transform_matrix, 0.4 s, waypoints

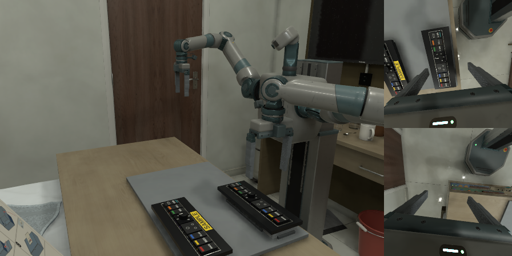R 383 -501 256, 0 0 -100, 0 100 0, 128. L 452 391 154, 1 -1 -100, -100 -5 -1, 126. Base. Camera 1018 1086 545, -39 -88 -28, -92 40 1
right matrix: -1.000 0.000 -0.002 0.383 0.000 1.000 0.002 -0.501 0.002 0.002 -1.000 0.256; gripper: 0.128
left matrix: 0.047 -0.999 0.012 0.452 -0.999 -0.047 -0.011 0.391 0.011 -0.012 -1.000 0.154; gripper: 0.126
base: 0.000 0.000 0.000

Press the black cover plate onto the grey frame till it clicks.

right matrix: -1.000 0.000 -0.001 0.383 0.000 1.000 0.002 -0.501 0.001 0.002 -1.000 0.256
left matrix: 0.048 -0.999 0.002 0.426 -0.999 -0.048 -0.006 0.390 0.006 -0.002 -1.000 0.181
